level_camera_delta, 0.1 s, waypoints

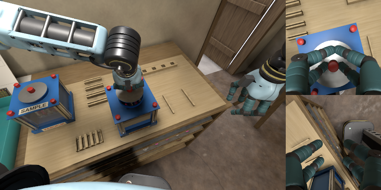R 304 353 216, 0 100 0, -13 0 -99, 36, tips 18 -26 131, 19 26 131, -19 26 131, -19 -26 131. L -52 359 314, -5 91 41, 99 0 12, 0, tips 19 8 127, 19 -4 126, -19 -16 131, -19 16 131. Base. Head 7 54. Camera 1457, 0 81 59, 100 0 0

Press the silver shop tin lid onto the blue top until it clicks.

R499501500499499500501t500501500i500500500m500500499r500500500 L500501498499500499506t500506502i500492503m500506498r500494498 B500500500 E503500
